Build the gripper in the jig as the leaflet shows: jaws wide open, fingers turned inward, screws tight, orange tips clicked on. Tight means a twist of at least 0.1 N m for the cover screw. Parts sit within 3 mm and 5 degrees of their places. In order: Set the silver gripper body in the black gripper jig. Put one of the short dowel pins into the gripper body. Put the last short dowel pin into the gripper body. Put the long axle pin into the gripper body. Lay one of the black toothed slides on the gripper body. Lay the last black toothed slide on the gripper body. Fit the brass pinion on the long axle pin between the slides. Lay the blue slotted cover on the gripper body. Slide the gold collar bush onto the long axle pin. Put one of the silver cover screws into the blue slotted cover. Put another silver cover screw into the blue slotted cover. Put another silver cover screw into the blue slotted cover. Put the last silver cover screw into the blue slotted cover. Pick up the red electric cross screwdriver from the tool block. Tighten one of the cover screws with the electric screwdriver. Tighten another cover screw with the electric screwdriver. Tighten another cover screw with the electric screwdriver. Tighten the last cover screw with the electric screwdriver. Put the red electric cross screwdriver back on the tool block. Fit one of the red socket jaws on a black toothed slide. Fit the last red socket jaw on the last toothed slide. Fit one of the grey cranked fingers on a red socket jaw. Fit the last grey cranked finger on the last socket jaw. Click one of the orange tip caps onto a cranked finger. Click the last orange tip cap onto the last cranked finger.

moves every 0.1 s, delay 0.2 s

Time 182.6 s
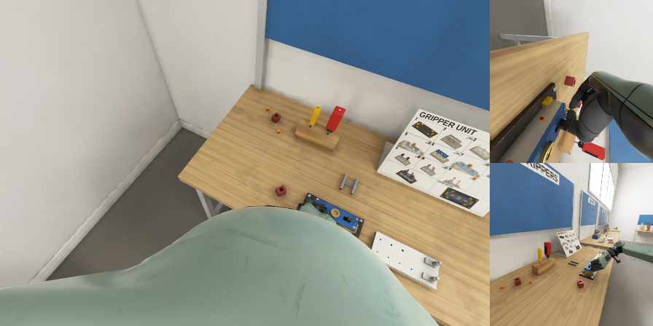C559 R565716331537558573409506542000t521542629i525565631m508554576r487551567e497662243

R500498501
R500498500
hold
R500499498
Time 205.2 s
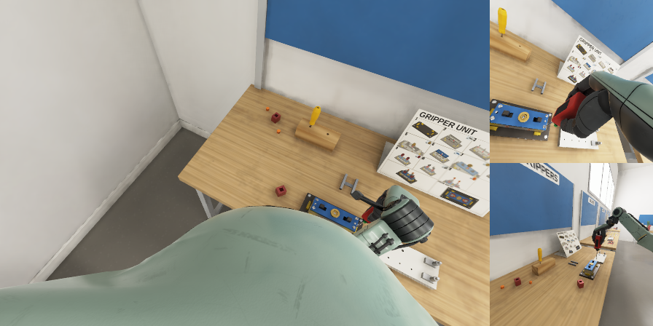C559 R600674311501600500574499567035t519527649i531581651m508581650r487552567e515661252

R498501500
R497501500
R497501500
hold
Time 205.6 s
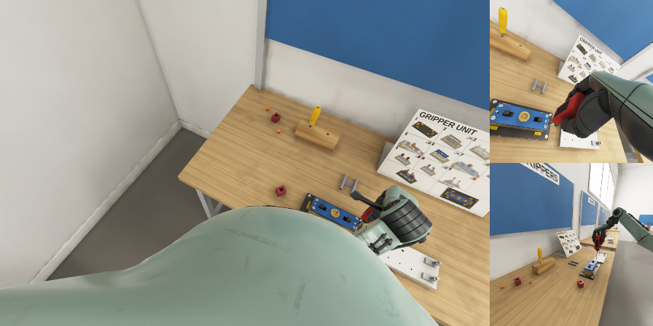C559 R600675311501600500574499568035t519527649i531581650m509581650r487552567e515662252

R499500499
hold
R500499500
hold
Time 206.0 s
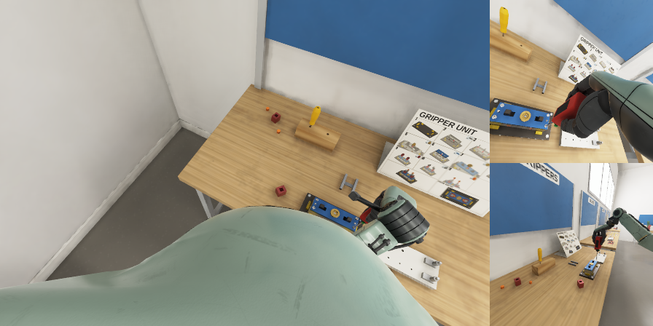C559 R599676311501600500574499568035t519527649i531581650m509581650r487552567e514662252

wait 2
R500500501
R500501501
R500502500
R500504499
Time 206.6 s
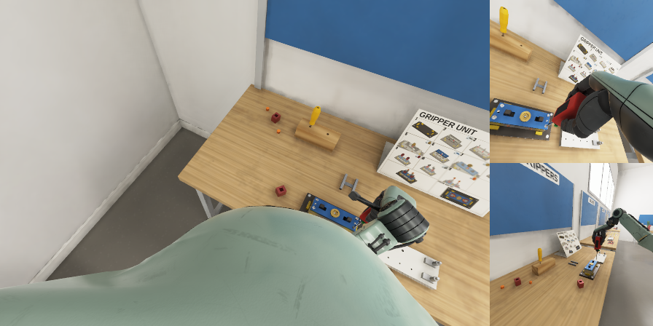C559 R599676311501600500574499568035t519527649i531581650m509581650r487552567e514662252

R500505500
R499507500
R499508500
R500509500
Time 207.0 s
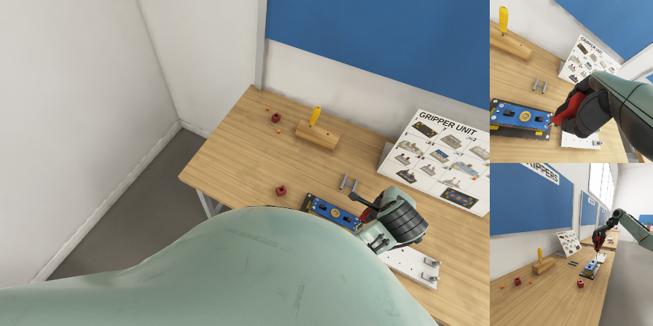C559 R600677311501600501574499568035t518527648i531581650m509582650r487552567e514662252

R500510500
Rt506538488i497479493m499481492
hold
R500510499
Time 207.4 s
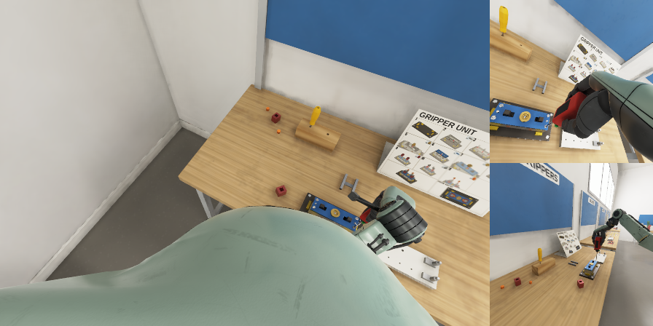C559 R600677312502600501574498568035t517527648i531580650m509582650r487552567e514662252

hold
R499510500
R499510500
hold
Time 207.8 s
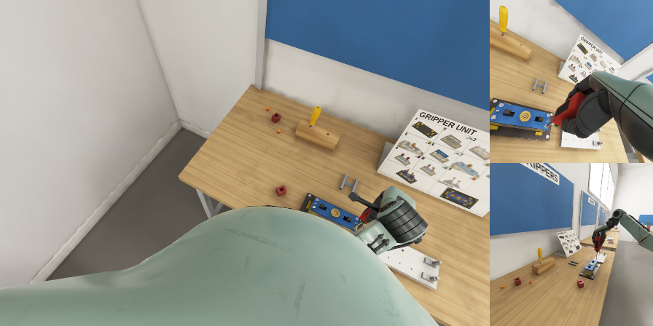C559 R600677312501600501574498568035t518527648i531580650m509582650r487552567e514662252

R500510500
R500510500
hold
R499510499
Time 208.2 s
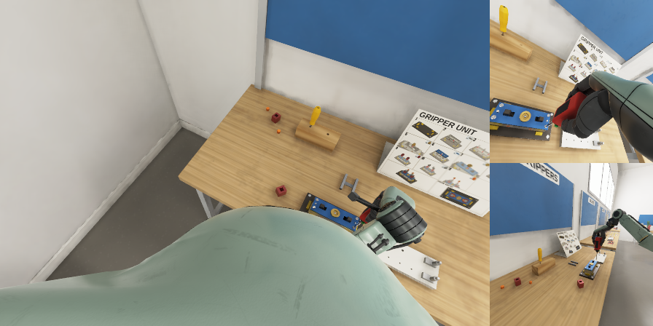C559 R600677312501600501574499568035t518527648i531580650m509582650r487552567e514662252

hold
R500510500
R500511500
hold
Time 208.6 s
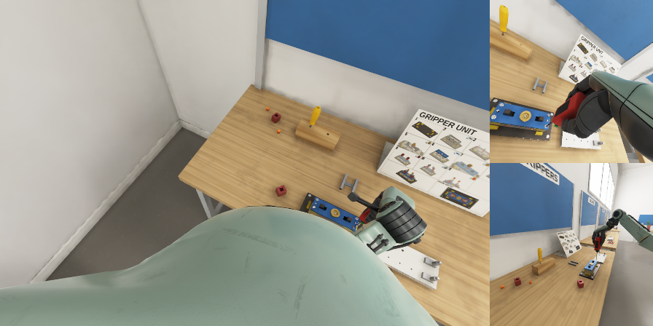C559 R600678312501600501574498568035t518527648i531580650m509582650r487552567e514662252

hold
hold
hold
hold
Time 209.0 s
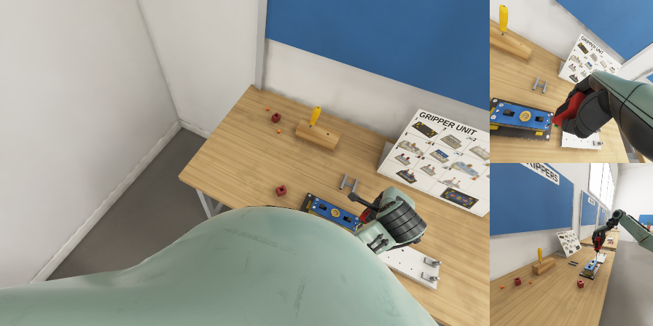C559 R600678312501600501574499568035t518527648i531580650m509582650r487552567e514662252

R499510500
hold
hold
R500509499
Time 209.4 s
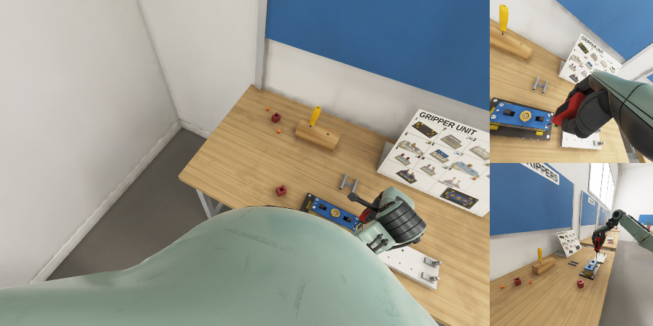C559 R600678312501600501573499568035t515527648i531579650m510583650r486552567e514662252

Ri497482494
Rt512539488
hold
hold
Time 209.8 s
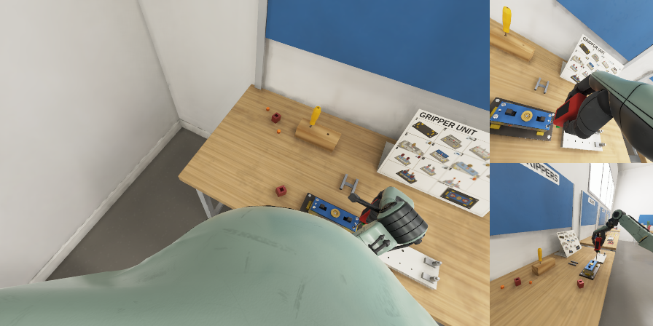C559 R600678312500600501572499569035t513526648i531578650m510583649r486552567e514662252

hold
Rt513539487
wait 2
R500505499499499499500
R500500500499495499500t514540487
R500498500499489500500
R500497500500483500500
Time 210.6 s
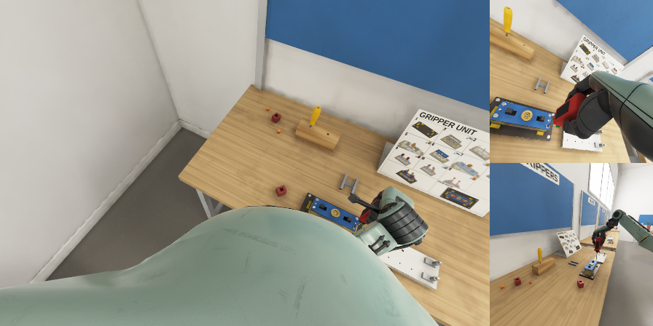C559 R599678311501600501570499571035t514526648i531579650m510583649r486552567e514662252

R500497500500479499500
R499497500500478499500
R500497500501481500500t504540487i498479494m498483494
R501498500501485500500
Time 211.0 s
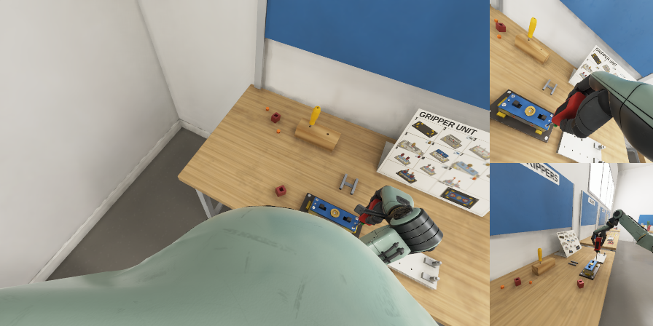C559 R599678311501600500547499588036t522526649i530581650m509580649r487552567e519661253

R500497500500491500500
R500496499t502539487i497478493
R499496500
hold
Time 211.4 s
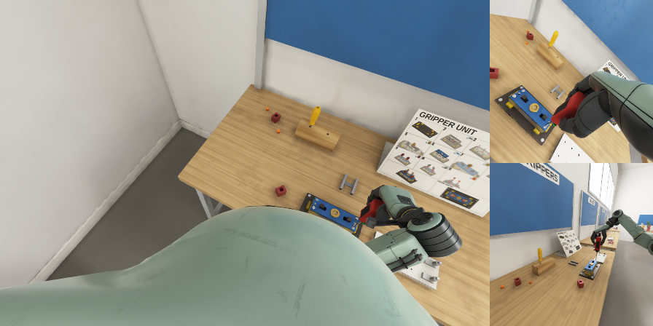C559 R599677311501600501530499596035t523526649i531581651m508581650r487552567e523660253

Rt501539487
hold
R501498500500501501500
R502490503500504500500
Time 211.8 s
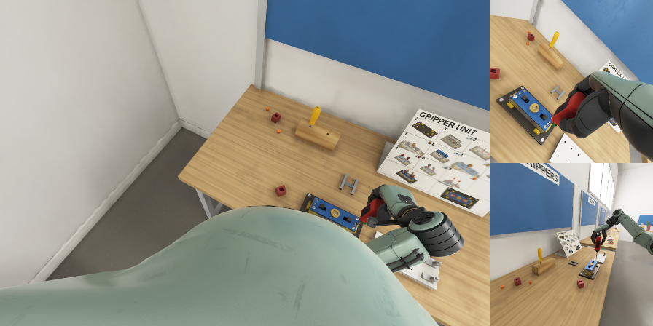C559 R599676311501600501530499595036t521526649i530581651m508581650r487552567e524660253

R505483506500509500500t501539487
R509485512500517500500
R511492517500522499500
R510499515500520499500
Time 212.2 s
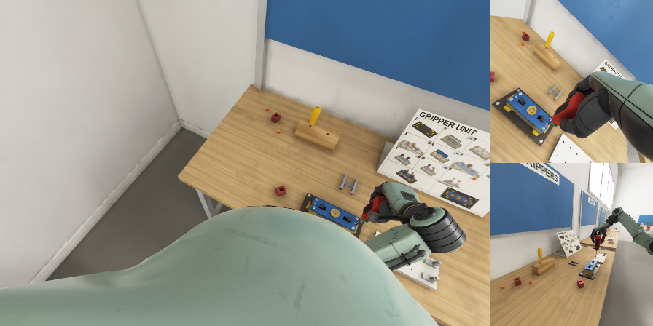C559 R602671314500600501544499590035t519527649i530581651m508581650r487552567e525659256

R508504511500515499500
R504508506500509499500t501538487m500482492
R501508502
R500505500500501500500
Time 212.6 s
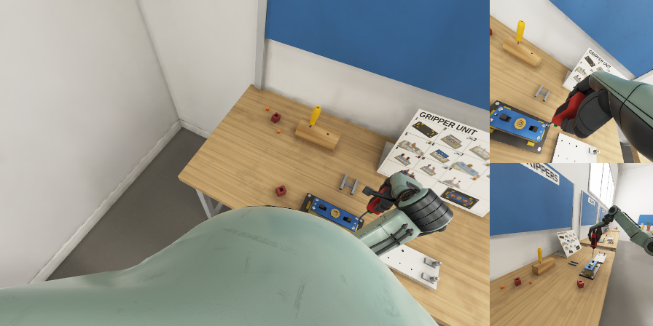C559 R605672319501600500563499578035t519527648i530581651m508581650r487552567e524659257

hold
hold
hold
hold
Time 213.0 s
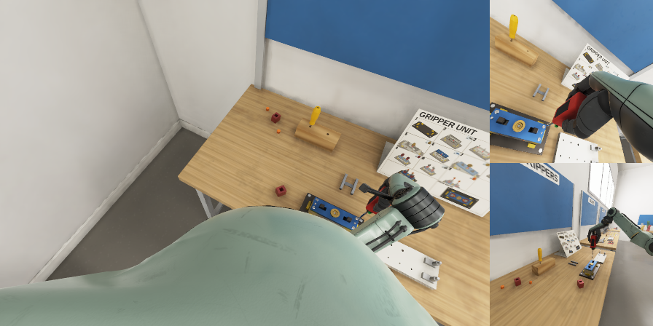C559 R605674320501600500564499577035t516527648i530580650m509582650r487552567e523660257

R499500500
R497501500
R497501501
R498500501
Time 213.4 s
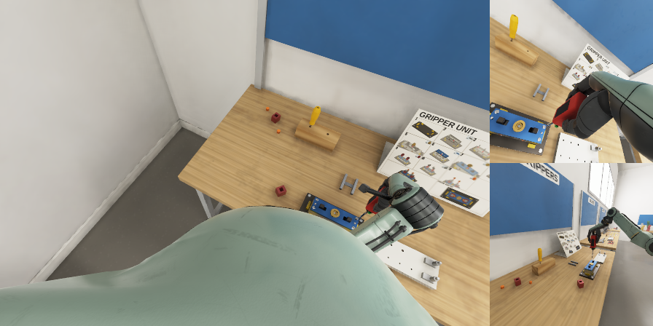C559 R605675320501600500564499577035t516527648i530580650m509582650r487552567e523660257

R498500501
R499500500
hold
hold
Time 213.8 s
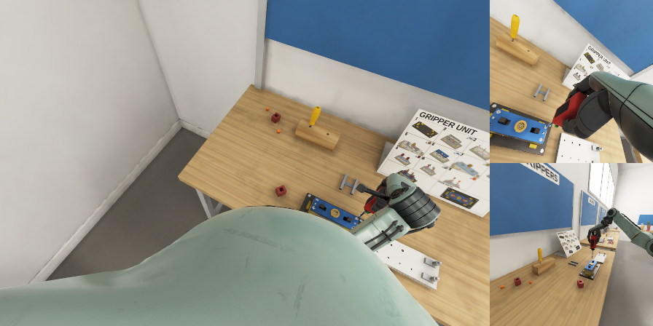C559 R604675320501600500564499577035t516527648i530580650m509582650r487552567e522660257

hold
R499501500t505538488i498480493m498480492
R499503500
R500505499
R500505499
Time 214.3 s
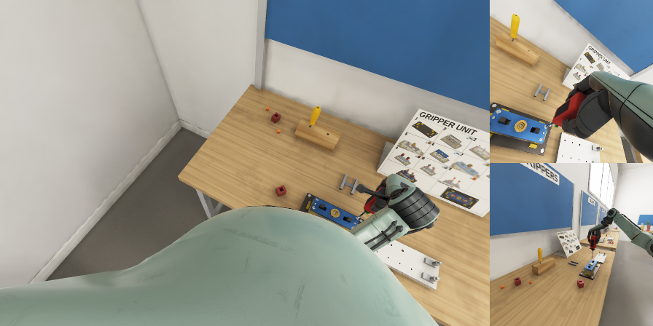C559 R604676320501600500564499577035t516527648i531580650m508582650r487552567e522660256

R499506500
R500508500
R500509500
R500510500
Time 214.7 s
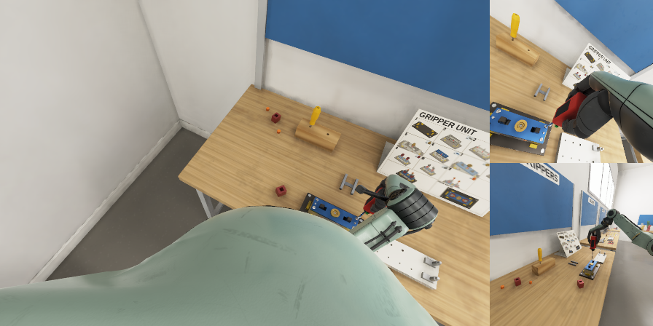C559 R605677320502600500564499577035t516527648i531580650m508582650r487552567e522660257

hold
R499510500t507538488m499481493
hold
hold
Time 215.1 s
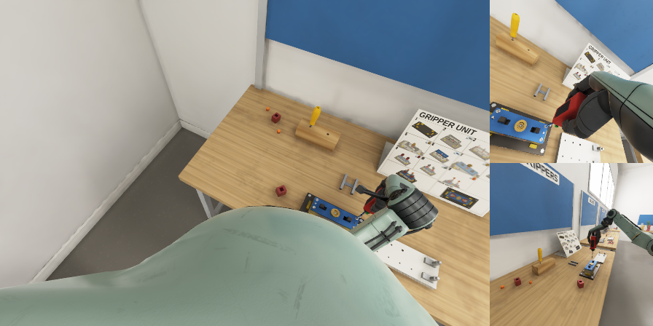C559 R605677320502600500564499577035t516527648i531580650m508582650r487552567e522660257

R500509500
hold
R499510499
hold
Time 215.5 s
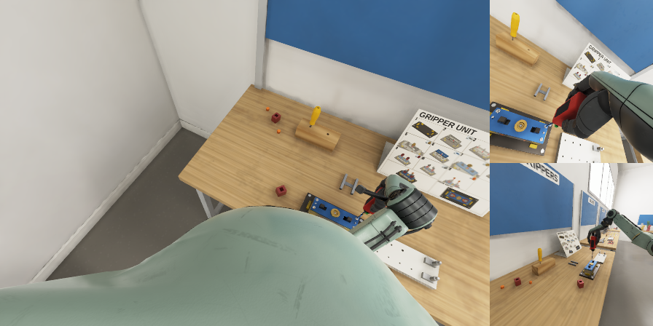C559 R605677320502600500564499577035t517527648i531580650m508582650r487552567e522660257

R500510500
hold
hold
R499510500
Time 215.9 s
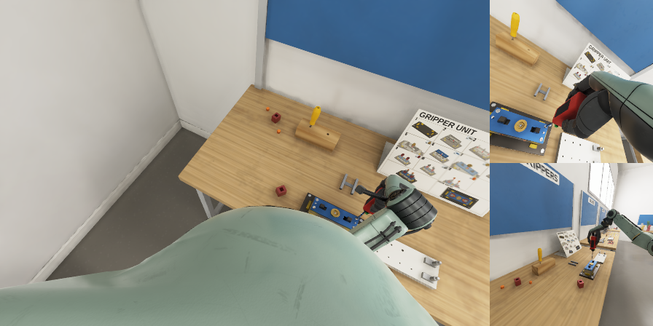C559 R605677320502600500564499577035t517527648i531580650m508582650r487552567e522660257

hold
R499510500
hold
R500510499
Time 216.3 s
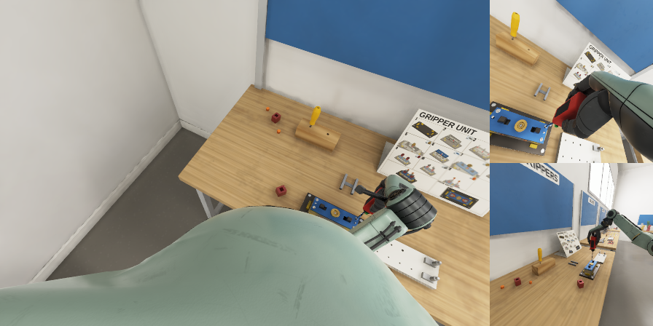C559 R605678321502600500564499577035t517527648i531580650m508582650r487552567e522660257

R500510499
hold
R499510500
R499510500
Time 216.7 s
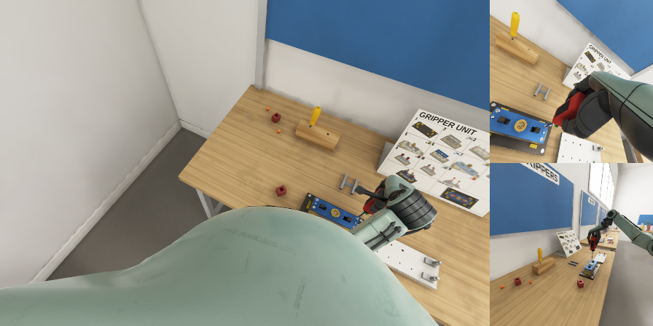C559 R605678320502600500564499577035t517527648i531580650m508582650r487552567e522660257

hold
hold
R500510500
hold
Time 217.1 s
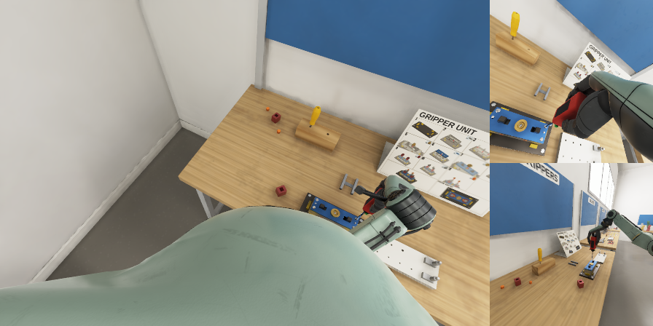C559 R605678320502600500564499577035t517527648i531580650m508582650r487552567e522660257

hold
hold
hold
Rt510539488i497483495
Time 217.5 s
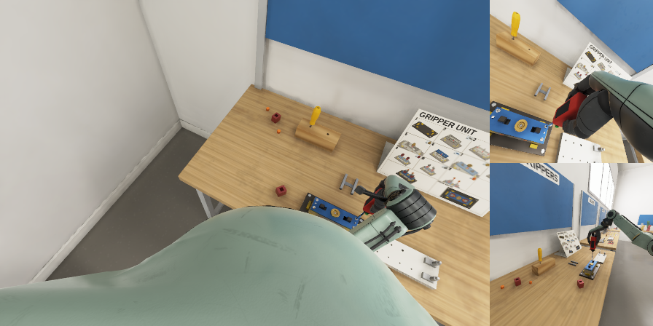C559 R605678321501600500563499577035t514526648i531578650m509582650r486552567e522660257

hold
hold
R500505499500499499500t512539487m498481492
R500500500499495499500
R500498500499489499500
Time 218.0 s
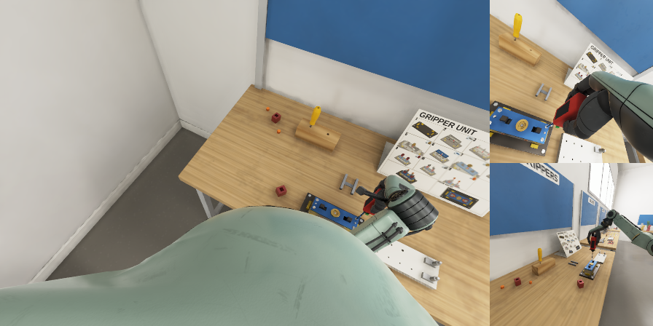C559 R604678321501600500562499578035t513526648i531578650m509582650r486552567e522660257

R499497500500482499500
R499497500501479500500i498480493
R499497500500479500500
R500498500500481500500t504539487m499482493
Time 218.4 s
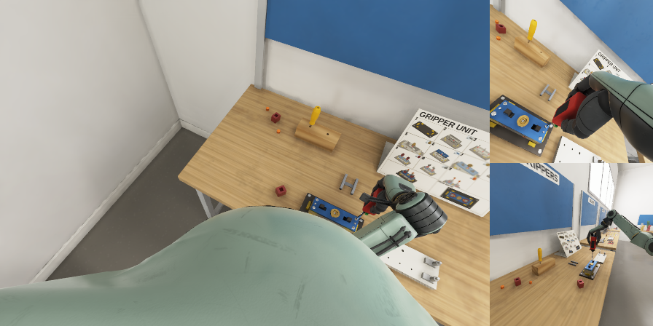C559 R604678320501600500540499592036t520527648i531581651m508581650r487552567e526659257

R500498500500484500500
R500496500500491500500
R499495500
hold
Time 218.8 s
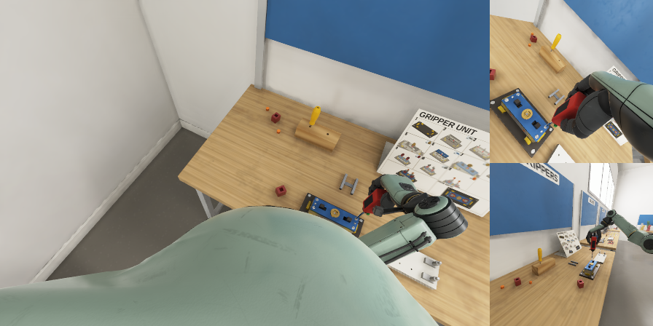C559 R603677320502600500518499598036t519526648i531581650m508581650r487552567e531657258

hold
Rt503539487i497479493
hold
R500498500
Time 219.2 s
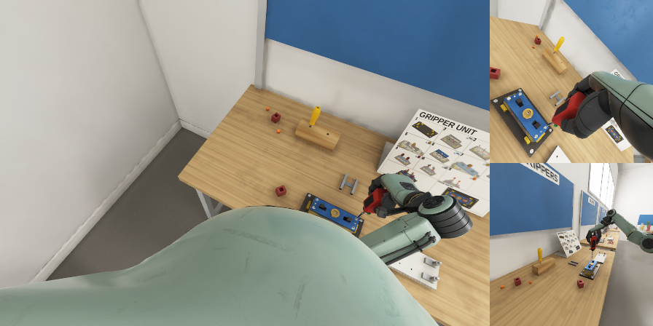C559 R603676320501600500517499598036t519526648i531581650m508581650r487552567e532657258

R496489500500501500500
R490481502500504500500
R477479507500510500500
R463482512500515500500
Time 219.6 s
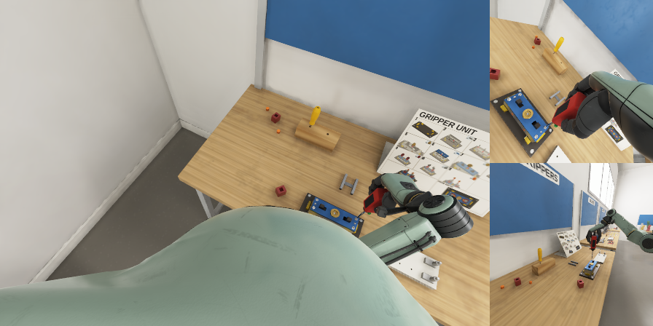C559 R602673320501600500519499598035t518527648i531580650m508582650r487552567e531657259

R453488514500518500500
R450494515500519500500
R453500514500519500500t503538487
R458506512500517500500
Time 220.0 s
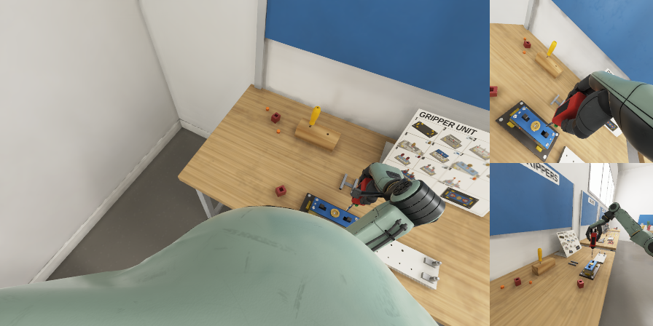C559 R586667326502600500542499591035t518527648i531580650m508582650r487552567e517661256

R467510510501513500500
R478513506501509501500
R489513503500505501500
R496510501
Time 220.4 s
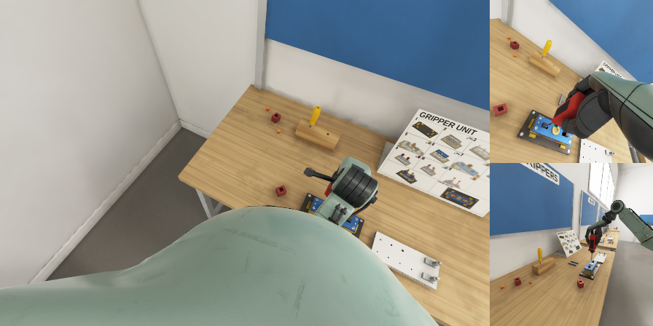C559 R569670331502600500562499578035t518527648i531580650m508582650r487552567e506662250

R500505500
R500502500
hold
hold
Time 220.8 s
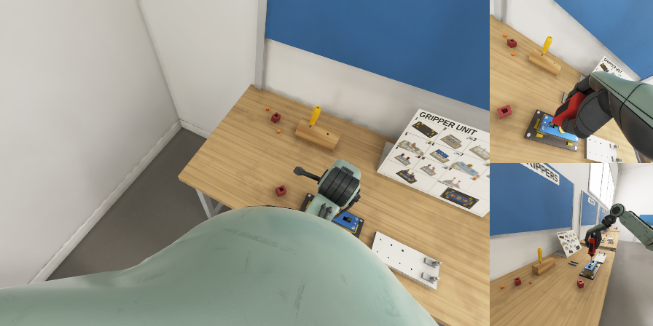C559 R567674331502600500564499576035t517527648i531580650m508582650r487552567e504662248

hold
hold
R499500500
R497500499
R495501499
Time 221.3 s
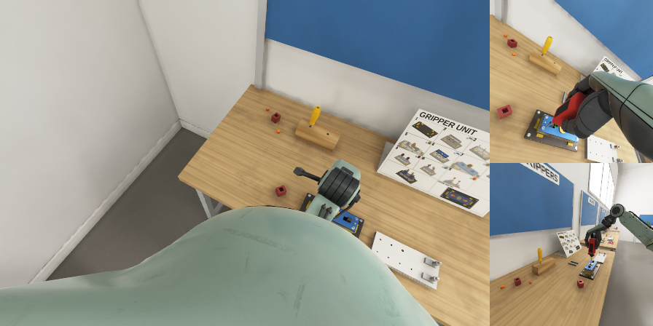C559 R567675331502600500564499577035t517527648i531580650m508582650r487552567e504662248

R495501499t503538488m500482493
hold
R500500500
hold
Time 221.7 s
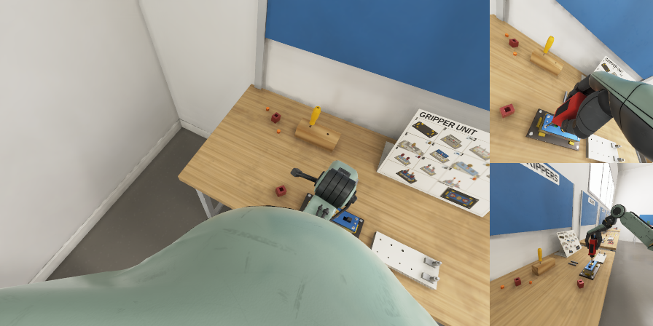C559 R565675331502600500564499577035t517527648i531580650m509582650r487552567e503663247

hold
hold
R500499499
hold
R500501499
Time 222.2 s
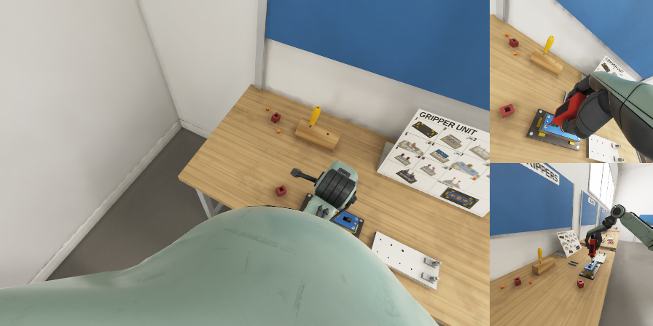C559 R565676331502600500564499577035t516526648i531579650m509582650r487552567e503663247

R500502499
R500504499
R500504500
R500506499
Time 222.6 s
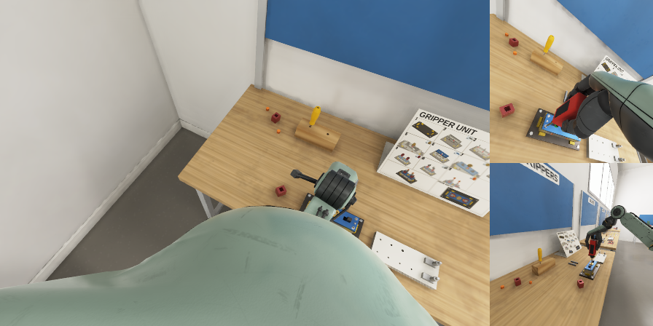C559 R565677331502600500564499577035t516526648i531579650m509582650r487552567e503663246

R500508500
R500509500t506539488i497481494m498482493
R500509500
R500510499
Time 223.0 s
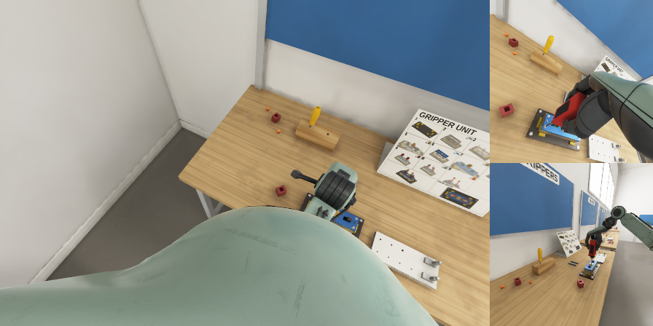C559 R566677331502600500564498577035t516526648i531579650m509582650r487552567e503663246

hold
Rt507539488
R500510500
hold
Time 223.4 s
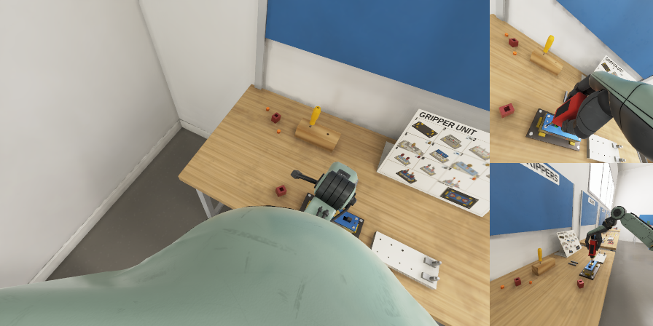C559 R566677331502600500564498577035t516526648i531579650m509582650r487552567e503663246

hold
R499510499
hold
hold
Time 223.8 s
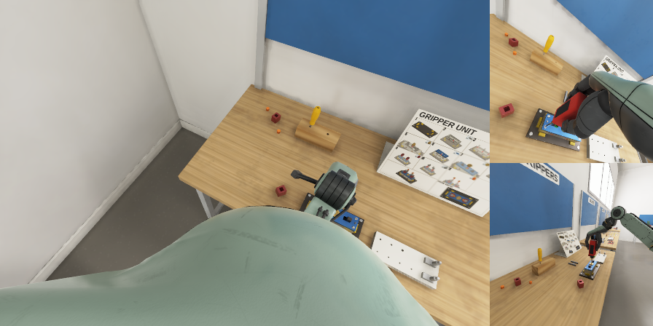C559 R566677331502600500564499577035t516526648i531579650m509582650r487552567e503663246

R500510500
hold
hold
R500510499
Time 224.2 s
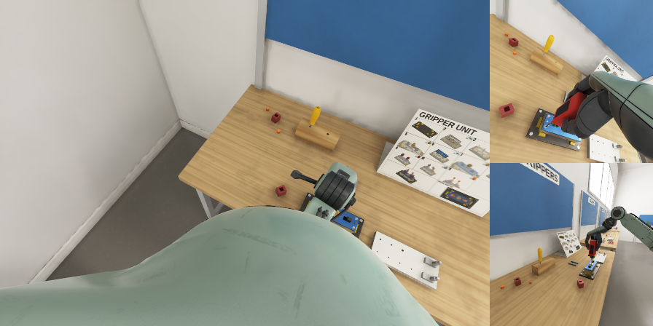C559 R566678331502600500564499577035t516526648i531579650m509582650r487552567e503663246

hold
R499510499
hold
hold
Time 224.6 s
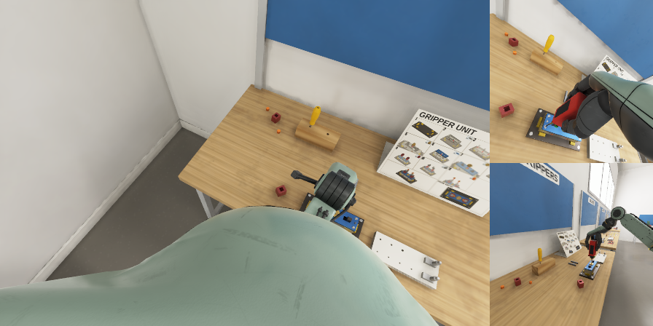C559 R566678331502600500564499577035t516526648i531579650m509582650r487552567e503663246

R500510500
hold
R499510499
hold
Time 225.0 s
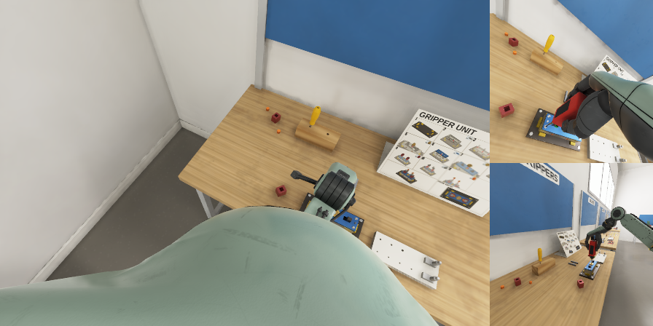C559 R566678331502600500564499577035t516526648i531579650m509582650r487552567e503663246

hold
hold
hold
Rt511540488i497484495m498481493
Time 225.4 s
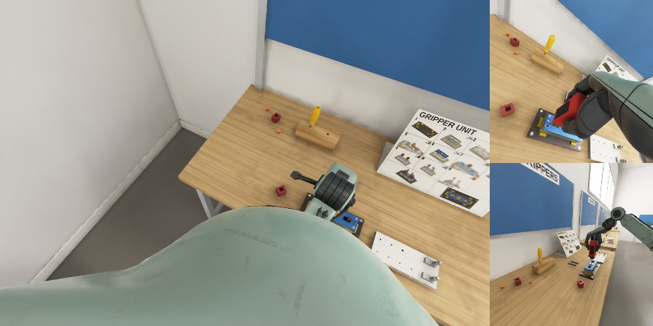C559 R566678331501600501563499577035t513526648i531577650m510582650r486552567e503663246

R501509498
Rt512540487
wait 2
R500504499499499499500
R499500500499495499500t513540487i497483494
